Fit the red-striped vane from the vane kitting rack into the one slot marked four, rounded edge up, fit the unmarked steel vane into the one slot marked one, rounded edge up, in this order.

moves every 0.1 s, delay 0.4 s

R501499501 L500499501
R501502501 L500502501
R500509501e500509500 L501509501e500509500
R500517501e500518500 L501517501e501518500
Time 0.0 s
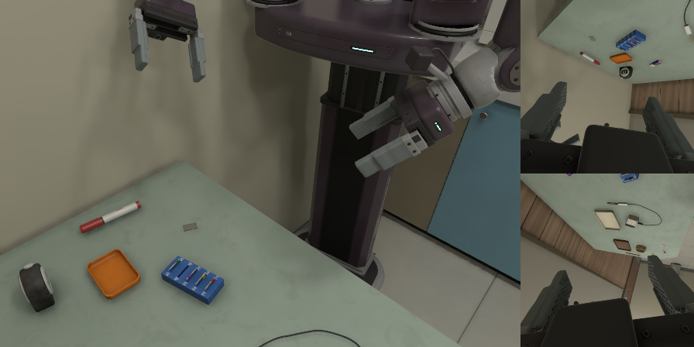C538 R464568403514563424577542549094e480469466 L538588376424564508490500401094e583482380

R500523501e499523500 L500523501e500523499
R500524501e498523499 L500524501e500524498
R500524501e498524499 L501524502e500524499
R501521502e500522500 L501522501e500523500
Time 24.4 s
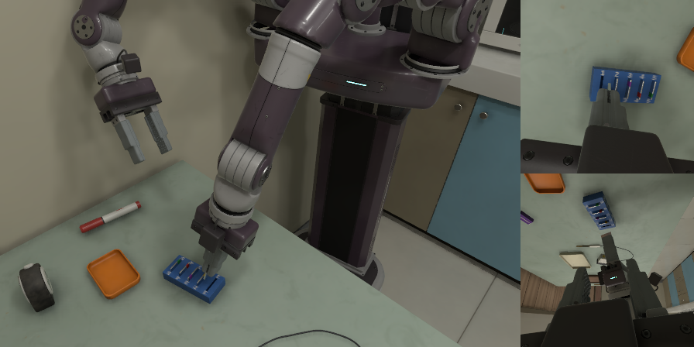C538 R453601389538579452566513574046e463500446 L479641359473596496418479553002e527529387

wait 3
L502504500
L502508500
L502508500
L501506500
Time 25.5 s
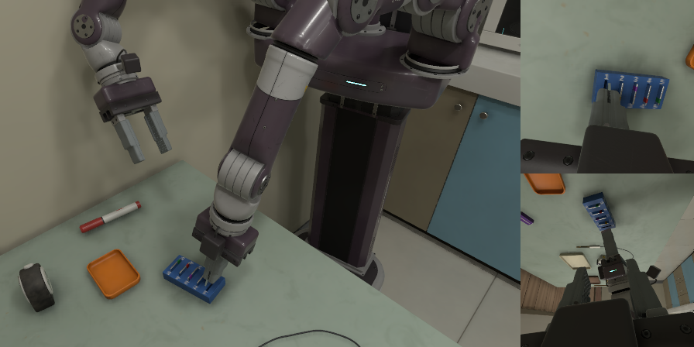C538 R453601390538579452566512574046e463500446 L479645358473596495418480553002e527533387

L503500502498499496500
L503500502497499493500
L503500502497498491500
L501500503498498490500
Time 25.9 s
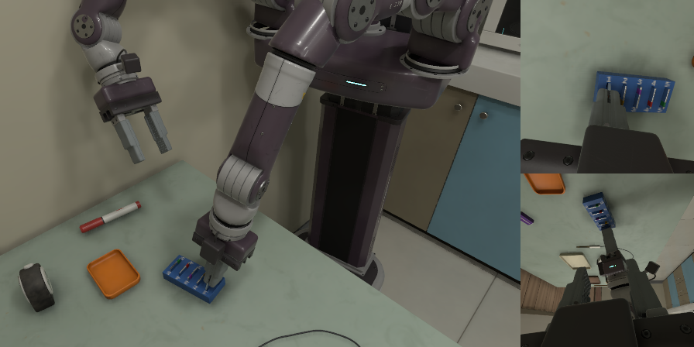C538 R453601390538579452566513574046e463500446 L479648358474596495418481553002e526535387

L501501502500499491500
L500500501503499492500
L501501500505499493500
L501502500505500495500
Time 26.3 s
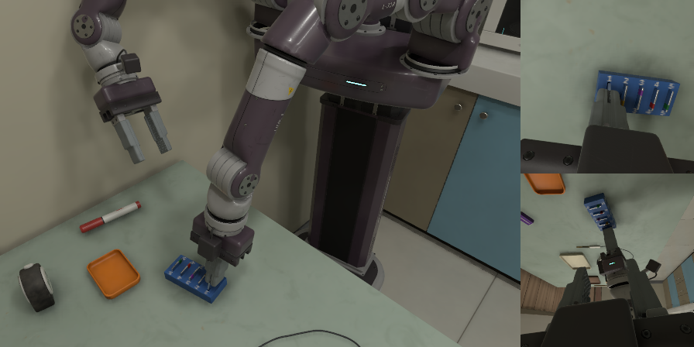C538 R453601390538579452566512574046e463500446 L480648359483598490415491553002e523535389

L501501500504500497500
hold
hold
L501499501
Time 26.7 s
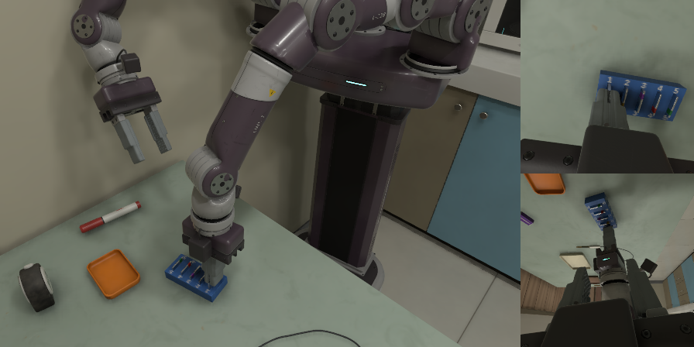C538 R453601390538579452566513574046e463500446 L479648359495600492414500551002e521540390

hold
L501501500502500499500
L501503500504500498500
L501503500
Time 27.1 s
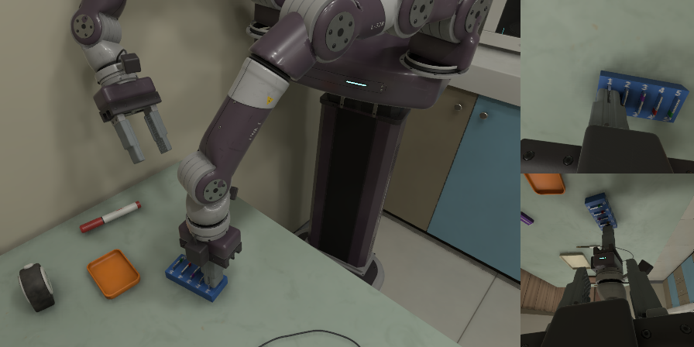C538 R453601390538579452566513574046e463500446 L479649359499600497414501551002e521543389

L501502500
hold
hold
hold
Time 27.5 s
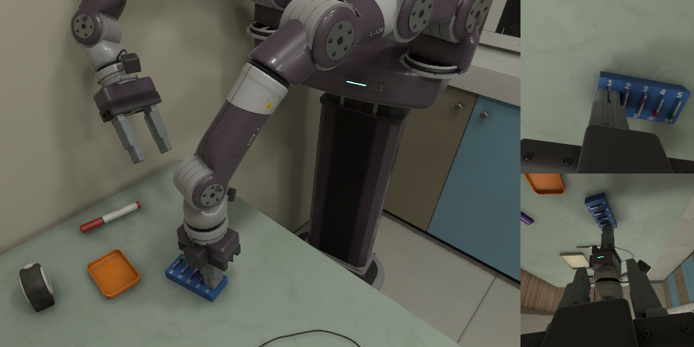C538 R453601390538579452566512574046e463500446 L479650359502600500414501551002e521545389

L501499500
hold
hold
hold
L501499501500500500510
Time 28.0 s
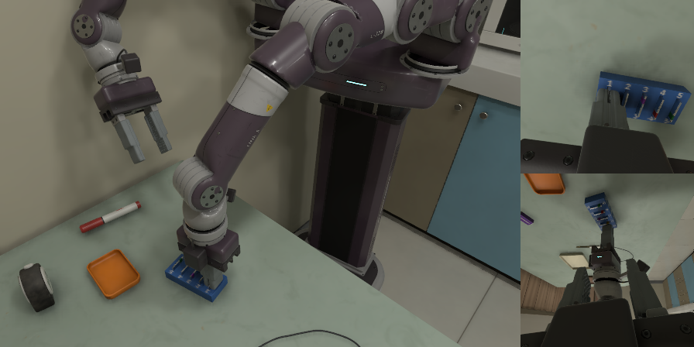C538 R453601390538579452566513574046e463500446 L479650359501600501414501551002e521546389

L501500501
hold
hold
hold
L502495501
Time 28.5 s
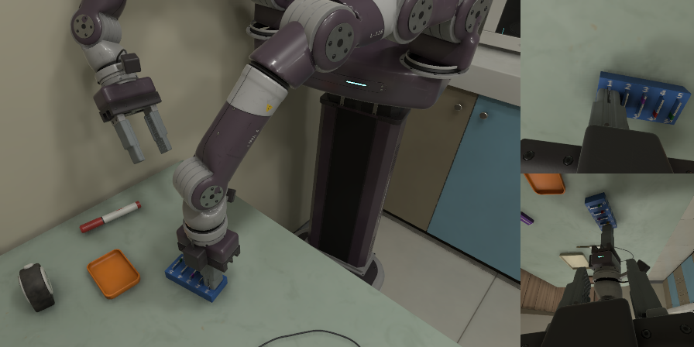C538 R453601390538579452566513574046e463500446 L479650359501600500414501551012e521546389

L502489501
L501478500
L501469500500500500510
L501462501
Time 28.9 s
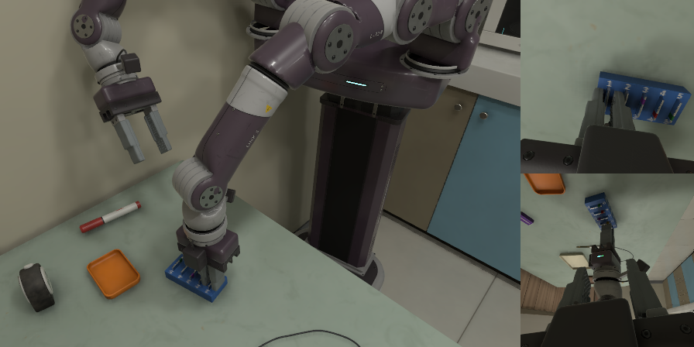C538 R453601390538579452566512574046e463500446 L479650359502600501414501551012e521546389

L502458501500500500508
L502464501
L501476500
L501488500
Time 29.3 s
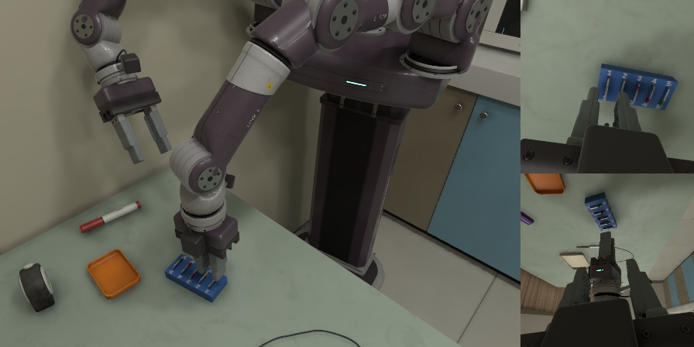C538 R453601390538579452566512574046e463500446 L479640359501600500414501551022e522539389

hold
hold
hold
hold
